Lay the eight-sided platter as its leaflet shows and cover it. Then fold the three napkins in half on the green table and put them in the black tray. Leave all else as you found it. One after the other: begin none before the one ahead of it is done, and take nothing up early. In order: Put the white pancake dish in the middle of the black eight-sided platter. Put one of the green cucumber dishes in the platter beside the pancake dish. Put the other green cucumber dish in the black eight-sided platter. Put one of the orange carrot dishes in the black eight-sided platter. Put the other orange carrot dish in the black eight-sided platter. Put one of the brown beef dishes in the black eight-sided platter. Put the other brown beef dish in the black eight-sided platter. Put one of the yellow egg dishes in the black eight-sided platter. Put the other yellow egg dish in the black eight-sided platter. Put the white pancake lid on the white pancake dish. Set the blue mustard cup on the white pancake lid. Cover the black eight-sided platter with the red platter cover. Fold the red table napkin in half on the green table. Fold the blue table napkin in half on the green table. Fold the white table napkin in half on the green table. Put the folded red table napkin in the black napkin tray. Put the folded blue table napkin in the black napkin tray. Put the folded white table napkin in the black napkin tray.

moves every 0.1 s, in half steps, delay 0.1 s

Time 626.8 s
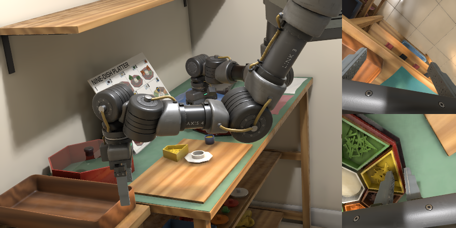C518 R512660713500600500421500439019e569607659 L462633529500600500504500400110e534594535

R484488450500526500500
R481496440498532500500
R476500435498536500500
R476500433500538500500
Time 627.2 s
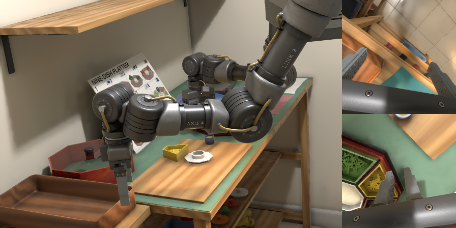C518 R509657703500600500412500453019e572607657 L462633529500600500504500400110e534594535

R476500431500536500500
R476500433500536500500
R476500433498536500500
R478498433498538500500
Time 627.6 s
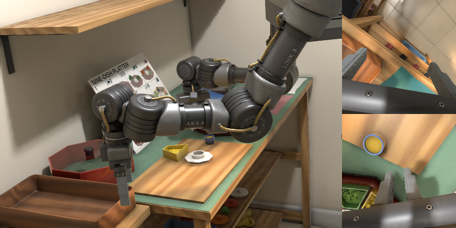C518 R504657689500600500403500478019e575607657 L462633529500600500504500400110e534594535

R476498433498538500500
R476500433500538500500
R476500433500536500500
R478500433500536500500
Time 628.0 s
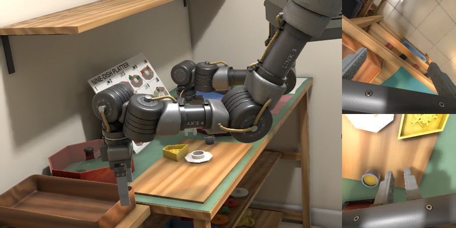C518 R499657676500600500400500504019e574607658 L462633529500600500504500400110e534594535

R476500433498536500500
R476500433498536502500
R479500440500532502500
R485500452500526500500
